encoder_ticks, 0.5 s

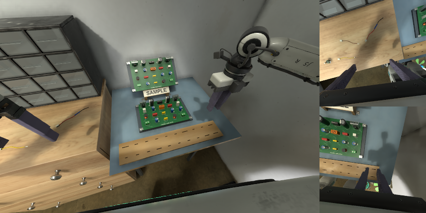R joints 88 62 -80 112 -88 98 42, 420 -292 972, 0 0 -100, 13 -99 0, 30. L joints 88 80 -66 125 -77 109 -133, 330 350 1036, 0 0 -100, 0 -100 0, 128. Torso joints 364. Base. Head -8 49. Camera 147 -11 1330, 65 -9 -75, -14 -99 0
3052,2756,1139,3320,1051,3162,2529,30,3053,2958,1301,3467,1173,3284,532,128,364,0,0,2048,1957,2605

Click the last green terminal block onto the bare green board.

3057,2816,1147,3333,1063,3176,2484,30,3054,2957,1301,3467,1173,3285,532,128,364,0,0,2048,1957,2604
